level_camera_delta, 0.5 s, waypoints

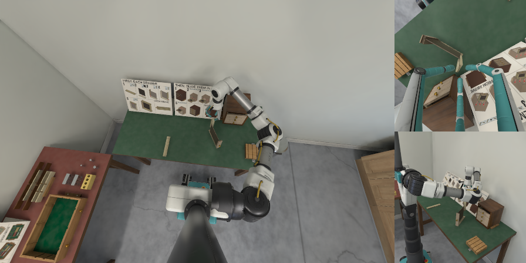R 117 921 518, 0 100 0, -36 0 93, 33, tips 0 -23 199, 20 11 199, -20 11 199. Base. Camera 1181, 0 92 40, 100 0 0

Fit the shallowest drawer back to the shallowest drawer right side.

R499525500500500499475t500513498i485492496m514492497 B500500500
